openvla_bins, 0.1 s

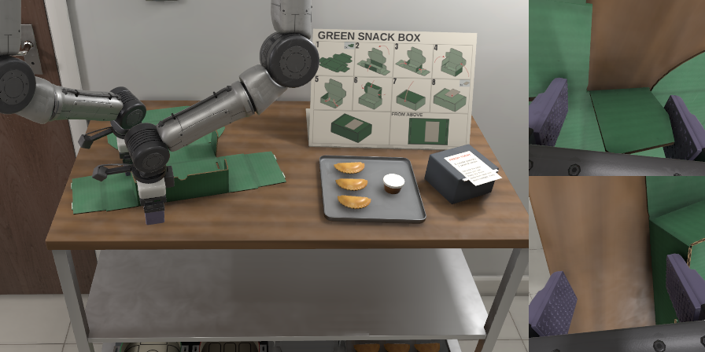R -244 54 1314, -9 63 77, -24 -77 60, 87. L -328 -52 1494, -9 58 81, -22 -80 55, 86. Base. Camera 903, 2 -79 -61

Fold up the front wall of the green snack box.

128 128 128 128 128 128 238 128 127 126 127 128 127 239 128 128 128
